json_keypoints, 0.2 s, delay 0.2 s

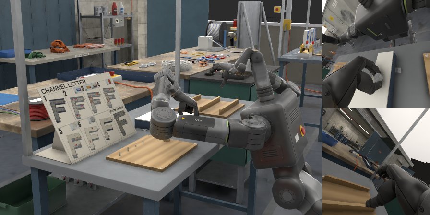R 480 -397 160, 60 -23 -77, 72 -26 64, 86, tips 15 -4 124, 21 98 125, 4 97 125, -13 98 122, -27 94 107. L 432 59 47, 0 -1 -100, 79 61 0, 19, tips 15 -29 124, 24 -63 126, 6 -63 125, -10 -42 56, -22 -42 51. Base. Camera -293 1635 566, 46 -85 -25, -88 -48 1
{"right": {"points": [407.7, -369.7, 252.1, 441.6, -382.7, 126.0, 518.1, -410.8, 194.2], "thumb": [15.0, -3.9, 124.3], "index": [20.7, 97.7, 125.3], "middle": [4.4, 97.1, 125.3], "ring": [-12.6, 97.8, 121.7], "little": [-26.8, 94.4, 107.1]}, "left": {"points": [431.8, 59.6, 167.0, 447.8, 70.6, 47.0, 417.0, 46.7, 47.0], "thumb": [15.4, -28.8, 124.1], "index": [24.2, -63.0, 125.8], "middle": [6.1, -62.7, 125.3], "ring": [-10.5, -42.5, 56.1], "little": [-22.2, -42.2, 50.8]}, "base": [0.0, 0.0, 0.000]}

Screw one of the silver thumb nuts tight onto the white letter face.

{"right": {"points": [407.9, -369.6, 252.1, 441.8, -382.6, 126.0, 518.3, -410.7, 194.2], "thumb": [15.1, -3.3, 124.3], "index": [20.6, 97.8, 125.3], "middle": [4.5, 96.4, 125.3], "ring": [-12.5, 97.3, 121.6], "little": [-27.5, 97.8, 105.2]}, "left": {"points": [432.8, 58.1, 166.0, 444.6, 56.0, 46.0, 421.2, 61.0, 46.0], "thumb": [13.3, -42.7, 120.1], "index": [22.3, -54.4, 122.9], "middle": [6.0, -55.4, 122.3], "ring": [-10.7, -42.6, 56.0], "little": [-21.8, -42.2, 50.6]}}
